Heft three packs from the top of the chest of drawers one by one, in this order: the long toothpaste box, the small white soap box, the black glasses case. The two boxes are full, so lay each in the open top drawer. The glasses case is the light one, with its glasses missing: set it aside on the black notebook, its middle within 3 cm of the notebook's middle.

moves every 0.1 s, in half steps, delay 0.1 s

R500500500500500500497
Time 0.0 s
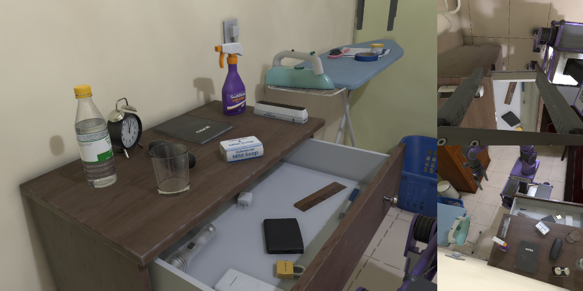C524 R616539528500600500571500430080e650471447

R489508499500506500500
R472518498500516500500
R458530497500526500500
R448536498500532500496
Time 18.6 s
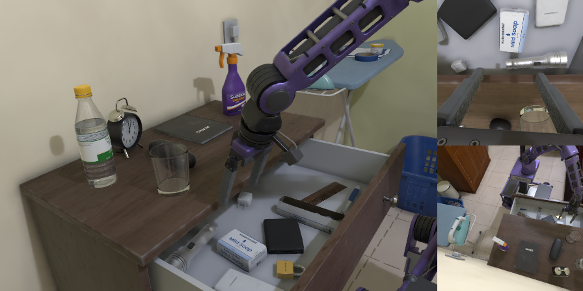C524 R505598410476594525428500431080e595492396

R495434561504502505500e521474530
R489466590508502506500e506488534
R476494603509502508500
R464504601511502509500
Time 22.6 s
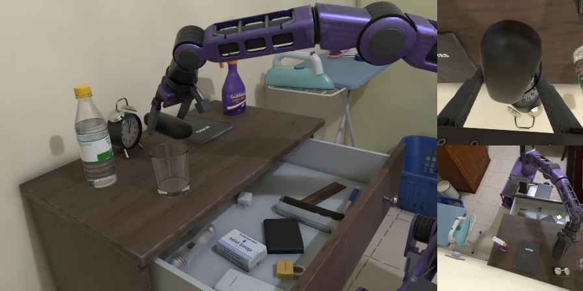C524 R463580458462582543425500434074e574526418

R513502526500498500500
R525502555500496500500
R533502577500494500500
R534504587500492500500
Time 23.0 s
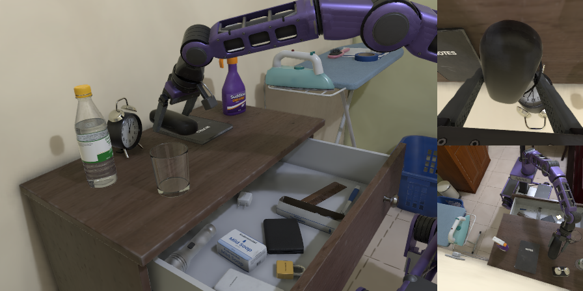C524 R466580466461582543426500433074e576520419

R531506595500490500500
R526504599500490500500
R521506599499492498500
R514506597499492498500
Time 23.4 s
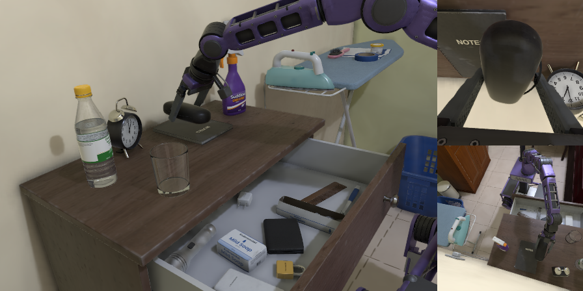C524 R473581487458582540431500428074e580514430

R506512591500492500500
R500518582501494502500
R499534559501496502500
R499546535500496500500
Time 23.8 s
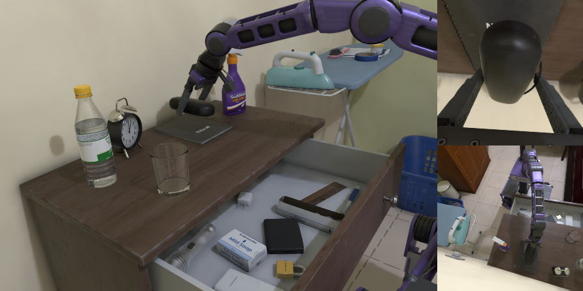C524 R474585506457582537435500424074e581521444

R498546515
R500540506
R500528500
R500520500
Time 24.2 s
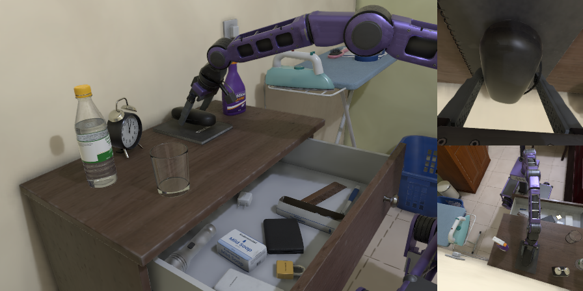C524 R474594509456582537436500423074e580528448

R502510499
R502504499500500500510
hold
hold
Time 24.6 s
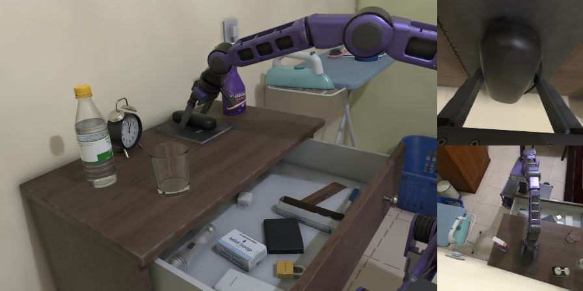C524 R474597509456582537436500423080e580529448

hold
hold
hold
R511476491
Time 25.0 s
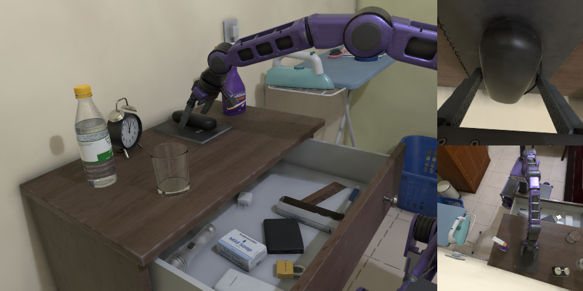C524 R474597509456582537436500423080e580529448

R521450481
R536432471e532406479
R546432465e543398476
R555430457
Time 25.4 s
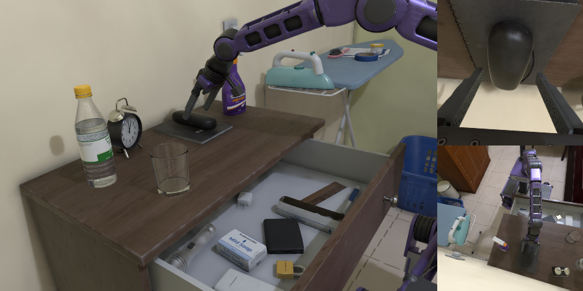C524 R480586504456582537436500423080e584516445

R558438454
R554448458
R543458464
R531472475
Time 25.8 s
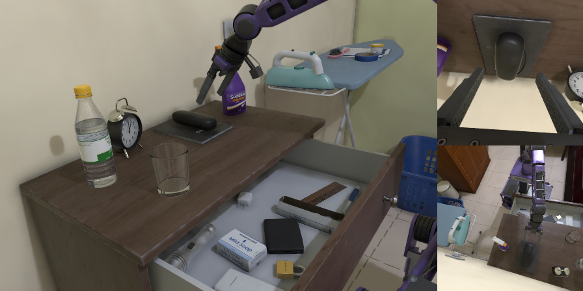C524 R492573495456582537436500423080e595495437

R521482484
R509492492
R500498497500500500500
hold
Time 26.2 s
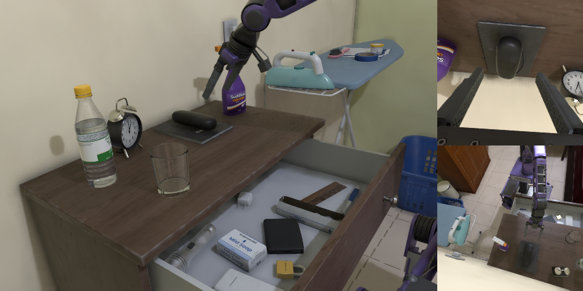C524 R495569491456582537436500423080e599489434

R500500500
hold
hold
hold
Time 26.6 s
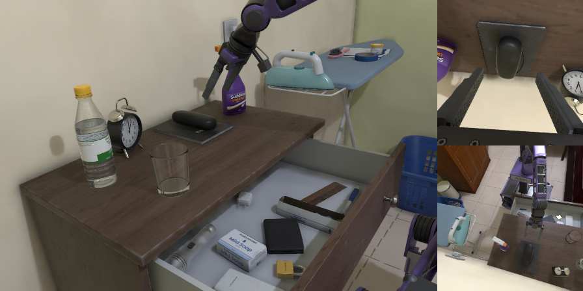C524 R495569492456582537436500423080e599489433

hold
hold
hold
hold
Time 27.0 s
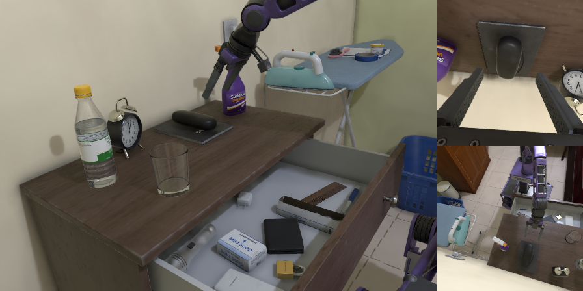C524 R495569492456582537436500423080e599489433

done
